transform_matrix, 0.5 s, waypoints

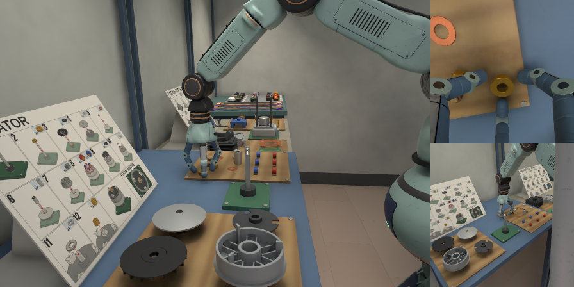R 568 57 14, 0 0 -100, 42 91 0, 46, tips 0 -31 147, 27 16 146, -27 16 146. Base. Camera 97 789 342, 48 -83 -27, -87 -49 -4
matrix: -0.907 0.420 -0.003 0.568 0.420 0.907 0.000 0.057 0.003 -0.001 -1.000 0.014; gripper: 0.046; thumb: 0.000 -0.031 0.147; index: 0.027 0.016 0.146; middle: -0.027 0.016 0.146
base: 0.000 0.000 0.000

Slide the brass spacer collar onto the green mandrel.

matrix: -0.908 0.420 -0.002 0.568 0.420 0.908 0.000 0.057 0.002 -0.001 -1.000 0.015; gripper: 0.012; thumb: 0.000 -0.018 0.147; index: 0.016 0.010 0.146; middle: -0.016 0.010 0.146
